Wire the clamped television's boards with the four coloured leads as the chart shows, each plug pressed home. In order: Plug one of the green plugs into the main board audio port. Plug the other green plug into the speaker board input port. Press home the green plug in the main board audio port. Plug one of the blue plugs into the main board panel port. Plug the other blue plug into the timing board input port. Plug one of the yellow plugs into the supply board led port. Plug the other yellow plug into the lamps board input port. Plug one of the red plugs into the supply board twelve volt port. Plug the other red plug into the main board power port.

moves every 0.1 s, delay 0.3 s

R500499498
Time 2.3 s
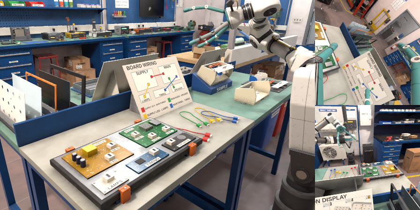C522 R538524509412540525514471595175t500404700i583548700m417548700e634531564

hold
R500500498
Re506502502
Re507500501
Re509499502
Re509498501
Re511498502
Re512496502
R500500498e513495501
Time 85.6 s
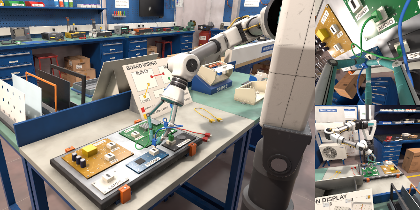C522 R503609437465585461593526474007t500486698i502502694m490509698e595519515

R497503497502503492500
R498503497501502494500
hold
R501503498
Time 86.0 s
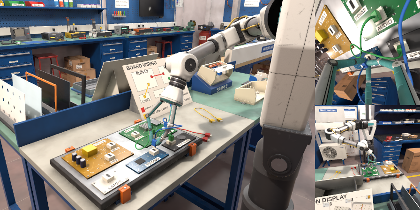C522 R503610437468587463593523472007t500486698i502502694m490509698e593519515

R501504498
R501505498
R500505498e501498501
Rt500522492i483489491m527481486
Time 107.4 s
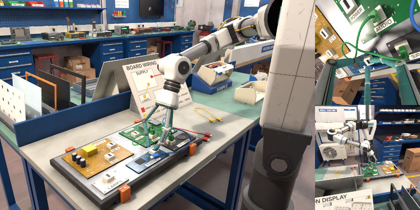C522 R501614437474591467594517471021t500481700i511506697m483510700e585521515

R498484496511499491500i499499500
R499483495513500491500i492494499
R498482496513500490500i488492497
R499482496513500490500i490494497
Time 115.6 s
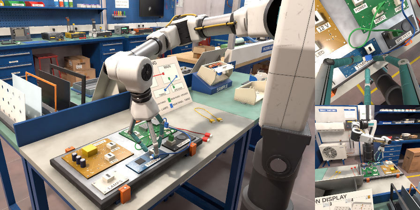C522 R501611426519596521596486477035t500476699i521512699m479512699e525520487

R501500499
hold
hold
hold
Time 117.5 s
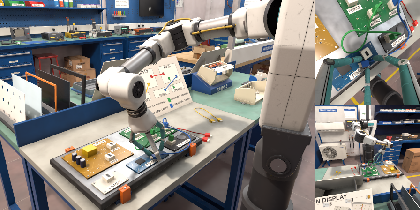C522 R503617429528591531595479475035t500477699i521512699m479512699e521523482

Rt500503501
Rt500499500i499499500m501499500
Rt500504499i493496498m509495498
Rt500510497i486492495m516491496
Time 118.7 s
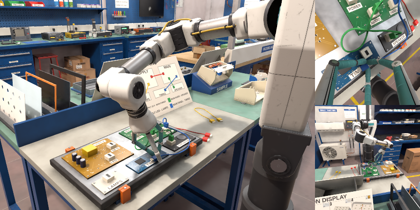C522 R503617429529591531595479475009t500491697i503502696m483512699e521524481

Rm511492496
hold
R499498500t500504499i495498498m514489495
R498498499t500505498i493497497m516489494
R497497497t500506498
R495496494501501500500m516488493
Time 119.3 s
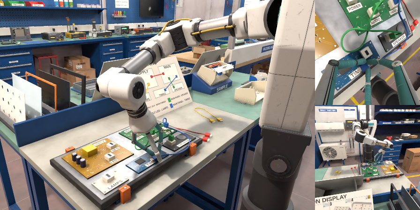C522 R503617429529591531595479475010t500490697i504502696m483512699e521524482

R493496491500502500500i494498498m513489494
R491497488500504500500t500502499i500502500m506492497
R490498486500505500500i501502501m505492498
R489499485500506500500t500504499i500502501
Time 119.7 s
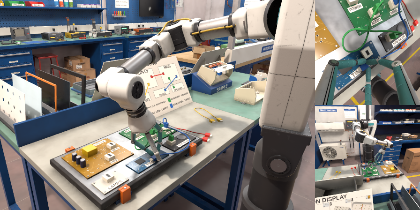C522 R503617428529591531594479475008t500490697i503501695m485511698e520523481

R490500485500506500500t500507499i497498500m507493498
R490501487500505501500t500503500i501500501m503495499
R492501489500504501500i502501501
R494501492t500501500i503501501
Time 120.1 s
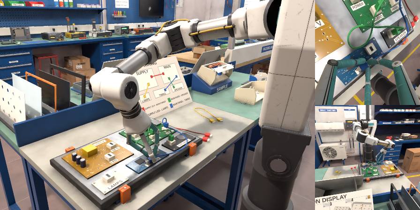C522 R500616424530591530593478471010t500488697i503503696m485510698e518524477

R497501494t500501500i504502501m502497499
Rt500501500
hold
hold
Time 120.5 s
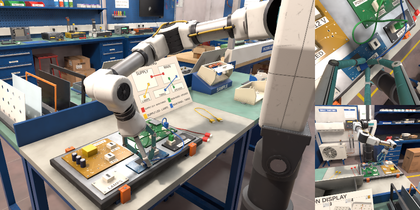C522 R497617421531591528592479466011t500488698i505503697m484510699e516526474

hold
Rm501498500
Rt500499500m500499500
Rm499500500
Rt500498500i502501500m498501500
Rt500497500i503502500m498501500
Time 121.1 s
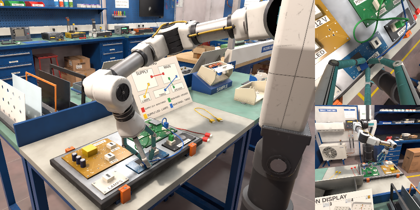C522 R496617420531591528591479465014t500488698i507505698m484510699e515526474

Rt500496500i503502500m497501500
Rt500494501i503501500
Rt500494501m499500500
Rt500493502m501499500
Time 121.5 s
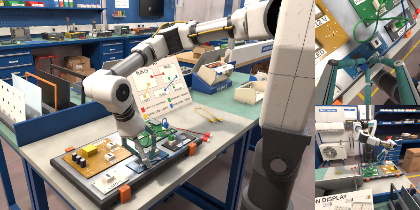C522 R496617420531591528591479466018t500487698i510506698m482512699e515526474

Rt500493502m503499500
Rt500492502m503499500
Rm502499500
Rt500492502
Rt500491502
R498497499
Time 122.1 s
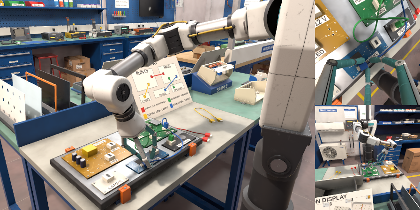C522 R497617420531591528591479466020t500485698i512507698m483511699e515526474

R497492499t500490502
R496485498
R497479497t500494502
R499474496t500502500i504503501
R500473497t500504499i505503501m499500500
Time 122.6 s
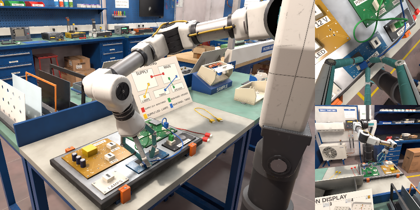C522 R496616420531591528592479466025t500477699i512507698m483511699e515525474

R500477498t500504499
Ri503502501
R501493499
hold
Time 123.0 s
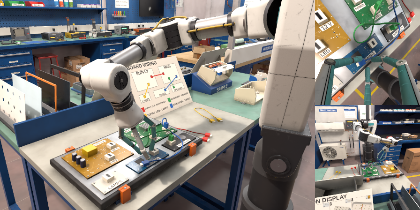C522 R495608419531591528592479466027t500479699i516509699m482510699e515521475

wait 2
R500499499500498500500t500502499i497498499m503498499
R500498499498496500500t500511497i485492495m514492495
R501498499496493501500t500502500i497498499m503498499
R502497499493489502500t500510497i487492495m513492495
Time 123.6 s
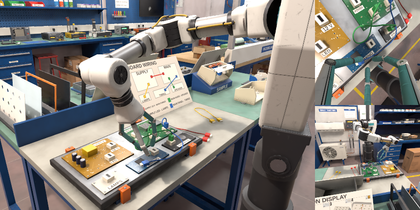C522 R495606419531591528591479465028t500479699i518510699m482510699e515520475

R503497500491484504500t500495502i508504503m492504503
R503496500489480505500
R503495500487474506500
R503495500486470506500m497502501
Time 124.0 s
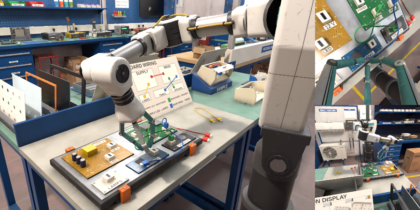C522 R495606419529592526594479473009t500487697i509505696m491505696e516519476

R504495500486467507500
R504496501486465508500e527491528
R504496501488464509500
R504497501489464510500
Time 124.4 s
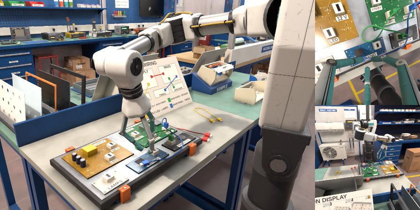C522 R495605419517597519598482501024t500482699i516509699m484509699e521518483

R505497501491463511500
R505498501492463512500
R505499501493463513500
R505500501494464514500
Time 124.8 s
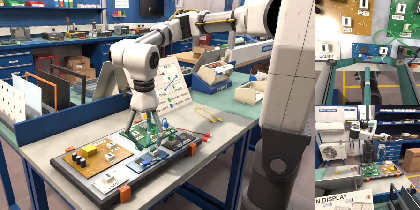C522 R495604419502600509591494542024t500482699i516509699m483509699e529515492

R505501501496464515500
R505501501497464516500e539494522
R505502501499464517500
R505502501500465518500
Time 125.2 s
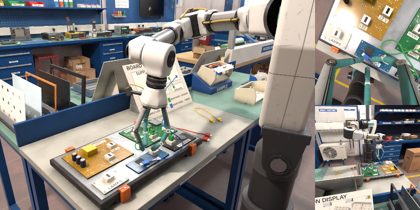C522 R496604419487599498566510575024t500482699i516509699m483509699e540514500

R505503501502466519500
R505504501503466520500
R506505501504467521500
R506506501505467522500e541498512
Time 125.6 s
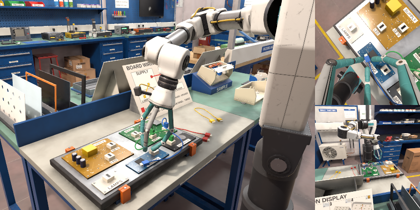C522 R496605420470594486523522595024t500482699i516509699m483509699e554512508

R506507501507468522500
R506507501508469523500
R506507501510470522500
R506508501512471521500
